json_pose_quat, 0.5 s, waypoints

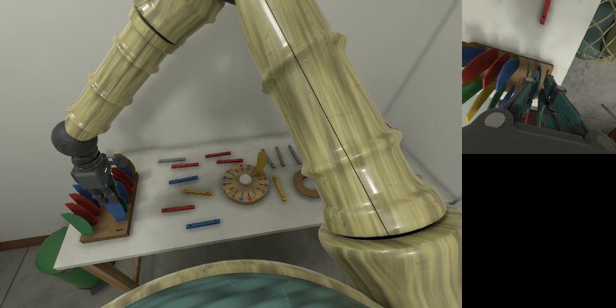R 560 249 172, -4 8 -100, -99 10 4, 12. Base. Camera 128 -21 728, 66 -18 -73, -26 -97 0
{"arm": {"position": [0.560, 0.249, 0.172], "rotation": [0.014, -0.669, 0.742, 0.042], "gripper": 0.012}, "base": [0.000, 0.000, 0.000]}

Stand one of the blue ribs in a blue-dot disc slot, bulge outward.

{"arm": {"position": [0.559, 0.249, 0.163]}}
